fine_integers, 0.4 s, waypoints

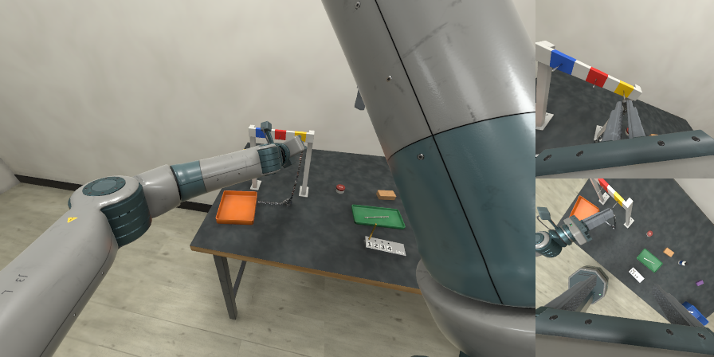R 536 -486 517, 0 0 -100, 0 -100 0, 128. L 749 -389 297, 62 -71 -33, -43 -66 62, 11. Camera 137 -34 704, 73 -28 -62, -36 -93 0
53645,-48606,51740,-31400,5,36,12800,74884,-38942,29709,20490,-1496,10316,1073

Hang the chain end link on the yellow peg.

53635,-48604,51747,-31410,3,19,12800,76004,-39686,29945,20467,-1482,10361,3
